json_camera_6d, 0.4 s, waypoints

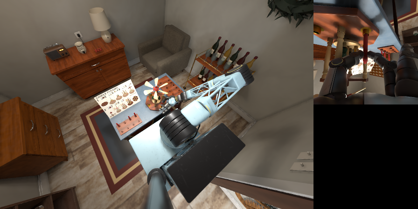R 66 -11 1195, -77 25 59, -11 86 -50, 6, tips 0 -17 175, 30 106 172, 0 13 178, -30 94 176. Camera 1149, 0 -49 -87
{"arm": {"position": [0.066, -0.011, 1.195], "rotation": [0.630, 0.453, 0.630, -0.112, 0.856, -0.504], "gripper": 0.006, "thumb": [0.000, -0.017, 0.175], "index": [0.030, 0.106, 0.172], "middle": [0.000, 0.013, 0.178], "ring": [-0.030, 0.094, 0.176]}}

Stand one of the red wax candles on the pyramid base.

{"arm": {"position": [0.066, -0.006, 1.203], "rotation": [0.631, 0.453, 0.630, -0.113, 0.857, -0.504], "gripper": 0.000, "thumb": [0.000, 0.008, 0.163], "index": [0.030, 0.109, 0.170], "middle": [0.000, -0.025, 0.154], "ring": [-0.030, 0.094, 0.176]}}
